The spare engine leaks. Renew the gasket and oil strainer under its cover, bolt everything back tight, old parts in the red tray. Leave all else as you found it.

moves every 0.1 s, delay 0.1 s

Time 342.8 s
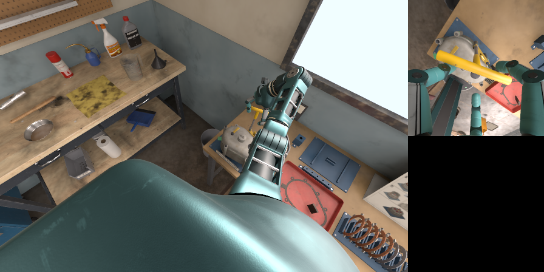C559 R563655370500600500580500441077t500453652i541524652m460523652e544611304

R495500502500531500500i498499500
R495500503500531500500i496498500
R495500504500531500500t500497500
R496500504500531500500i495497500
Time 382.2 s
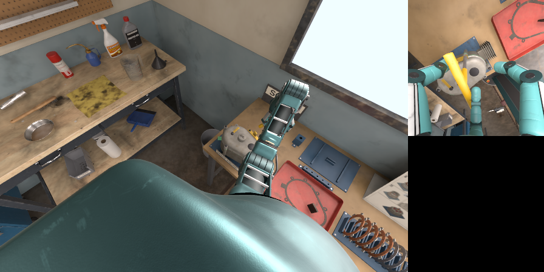C559 R578654356507599490470492405067t500446653i538522653m477513649e539625295

R501502503m485509503
Rm486508503
R501502503501503498500t500507499i499499500m487508503
R502502505501492498500i501500500m486508503
R504501506500481499500t500506499i502501500m483510503
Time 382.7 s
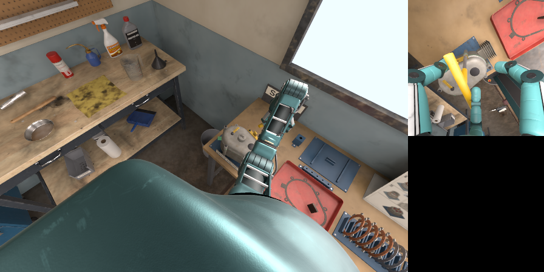C559 R578654356507599490469493405068t500445653i539522652m476514649e539625295

R503496505500480499500t500503500i504502500m484509502
R502489503500485499500m489507501
R501481501500492499500m493504500
R500478500501496500500t500502500i499500500m499500500
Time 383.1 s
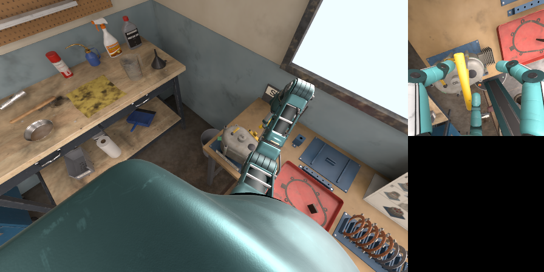C559 R579652357510599492495493400079t500450652i541524652m459524652e541624294

R496485501503487502500t500505499i494496499m507496499
R493494503504476505500t500502500i499499500m502499500
R492499504504469507500t500506499i493496499m507496499
R493500505505468508500t500499501i502501501m498501501
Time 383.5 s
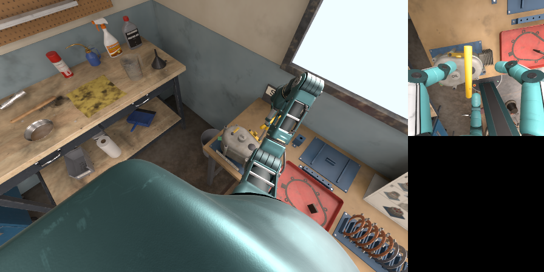C559 R578646358508600497515496401074t500454652i539522652m461523652e544622295

R492500504505468507500
R492499504505468507500
R491499505505468507500t500499500i502501500
R491500505505468508500
